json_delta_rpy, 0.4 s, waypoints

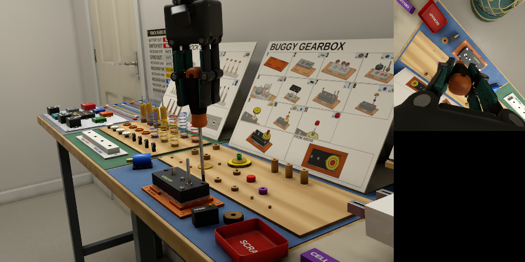R 714 -123 194, 0 0 -100, -16 99 0, 30. Camera 213 -556 291, 73 64 -24, 65 -76 -6

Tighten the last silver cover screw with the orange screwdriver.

{"arm": {"position": {"x": -0.2, "y": 0.1, "z": -3.3}, "rotation": {"roll": 0.1, "pitch": 0.1, "yaw": -48.9}, "grip": 0.19}}
